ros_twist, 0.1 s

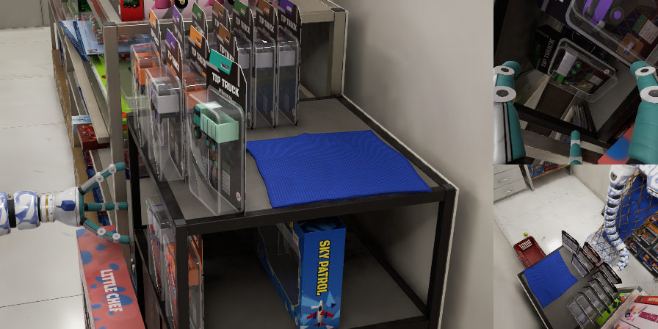R 531 298 678, 99 -12 0, 0 0 -100, 142, tips 0 -90 142, 78 45 142, -78 45 142. Camera 344 -1243 1472, 26 87 -41, 96 -29 1

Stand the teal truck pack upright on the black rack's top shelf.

twist: {linear: {x: 0.147, y: 0.000, z: -0.001}, angular: {x: 0.00, y: 0.00, z: 0.00}}
gripper: {position: 0.142}
thumb: {thumb_x: 0.000, thumb_y: 0.000, thumb_z: 0.000}
index: {index_x: 0.000, index_y: 0.000, index_z: 0.000}
middle: {middle_x: 0.000, middle_y: 0.000, middle_z: 0.000}
